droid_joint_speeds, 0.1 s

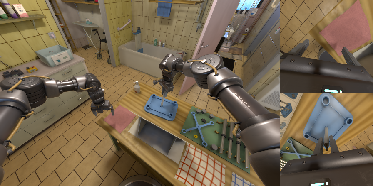R joints 92 6 -128 43 -64 28 24, 680 -215 165, 1 -1 -100, 94 33 0, 21. L joints 83 25 -106 81 -71 -3 146, 563 227 107, 0 0 -100, 0 -100 0, 110. Torso joints 721. Base. Camera 132 -4 735, 71 -3 -71, -5 -100 0

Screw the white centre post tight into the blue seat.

[-0.10, 0.01, 0.27, -0.14, -0.23, -0.20, -2.23, 0.81, -0.02, -0.01, -0.01, -0.02, 0.01, 0.00, -0.01, 0.00, 0.009, 0.000, 0.000, 0.00]
